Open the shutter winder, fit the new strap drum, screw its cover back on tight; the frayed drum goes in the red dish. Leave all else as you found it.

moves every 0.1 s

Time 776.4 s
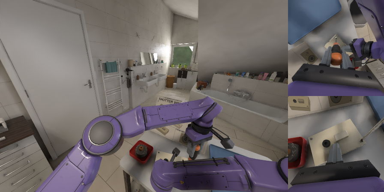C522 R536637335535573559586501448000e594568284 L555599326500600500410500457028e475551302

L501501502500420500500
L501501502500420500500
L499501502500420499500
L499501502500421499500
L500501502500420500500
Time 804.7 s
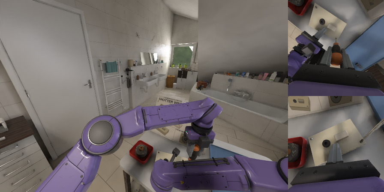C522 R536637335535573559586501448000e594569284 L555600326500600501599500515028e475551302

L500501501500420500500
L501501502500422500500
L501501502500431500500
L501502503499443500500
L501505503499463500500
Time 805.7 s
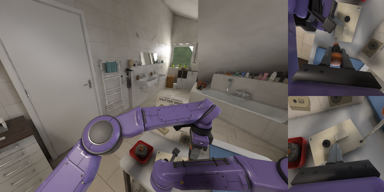C522 R536637335535573559586501448000e594569284 L555601326500600500533500595028e475552303

hold
hold
L500504502500525500500
L500504502500550500500
L500504503500571500500
L502504503500578501500
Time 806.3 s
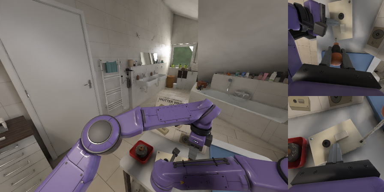C522 R536637335535573559586501448000e594569284 L555601326501600500567499574028e474551303

L502504503500579501500
L502504503500580501500
L501504503500580500500
L501504502500580500500
L501504502500580500500
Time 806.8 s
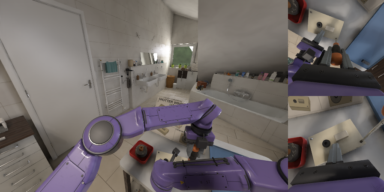C522 R536637335535573559586501448000e594569284 L555601326500600500597500474028e475552303

L501504502500580500500
L501504504499580500500
L501504504499580500500
L501504504499580500500
L501504502500580500500
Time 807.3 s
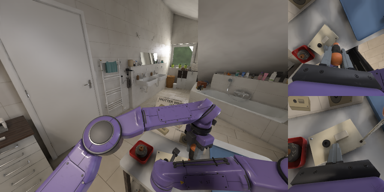C522 R536637335535573559586501448000e594569284 L555601326500600500520500402028e475552303

L501504502500581500500
L501504502500581500500
L501504502500581500500
L502504501500581501500
L501504502500581500500
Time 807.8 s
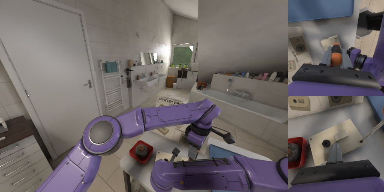C522 R536637335535573559586501448000e594569284 L555601326500600500422500438028e475552303

L502504501500581501500
L500504502500581500500
L500504502500577500500
L500504502500557500500
hold
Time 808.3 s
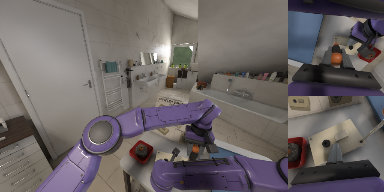C522 R536637335535573559586501448000e594569284 L555601326501600500407500536028e474552303

L502504502500514501500
hold
hold
hold
hold
R501500499499500500500 L501499502
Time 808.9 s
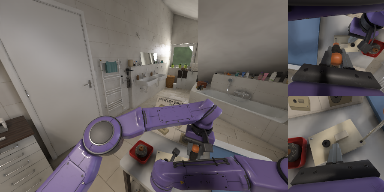C522 R536637335535573559586501448000e594569284 L555601326500600500411500546028e475552303

R499490495 L501494502500500500500
R494479481500501501500 L501491502500489500500
R492470467500502502510 L500487501501474499500
R505467456497506506509 L499483499500454498500
R524467454493511511508 L498481499499440497500e495491497
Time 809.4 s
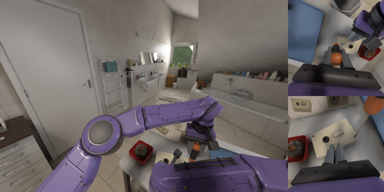C522 R534631327534574558585502448010e595563280 L555598325500600500405500531028e475550300

R542469457490515515500 L497481501497431494500
R551470460489516518512 L495481501496428491500
R553469461489517519500 L491482500493427487500
R550466463488519519511 L485481498491427483500
R542460471486522522500 L482482498487428481500
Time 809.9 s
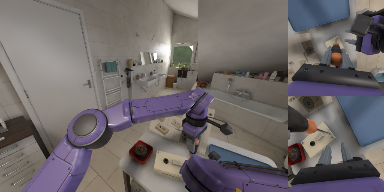C522 R553617310525588540570512429033e619564261 L552590325515599500427511432028e463547304

R533453482484525525508 L481485499483430479500
R517447500482527528500 L482488500478431478500
R501444516482527529507 L482491501474433477500
R486444531483526528500 L483492500470435477500
R476446538484524527506 L485493501466437478500
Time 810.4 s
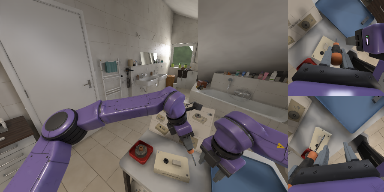C522 R561598308502599515539513409048e624565253 L546585325542591501507498400028e439553311

R473450540486522524500 L488495500462439479500
R474455537487520522500 L491497500459441480500
R480465531490516517500 L493498498456443481500
R485474523493512513500 L495498499455447483500
R491485513 L497499499460456486500
